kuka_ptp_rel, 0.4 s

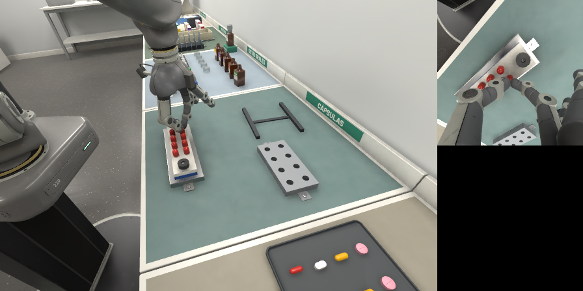R joints 47 38 90 129 -64 71 -14, 401 178 72, 0 0 -100, 44 90 0, 0, tips 0 -11 175, 30 118 162, 0 10 177, -30 119 162. Torso joints 665. Base. Camera 560 -308 407, -9 75 -65, 100 6 -6

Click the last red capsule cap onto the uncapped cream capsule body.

PTP_REL {A1 2.85, A2 -0.20, A3 3.33, A4 -0.76, A5 0.57, A6 2.74, A7 -2.08}
GRIP(7.7)
SET_thumb({thumb_x 0.0, thumb_y -8.8, thumb_z 0.7})
SET_middle({middle_x 0.0, middle_y 9.4, middle_z 1.2})
SET_ring({ring_x 0.0, ring_y 1.0, ring_z -0.9})
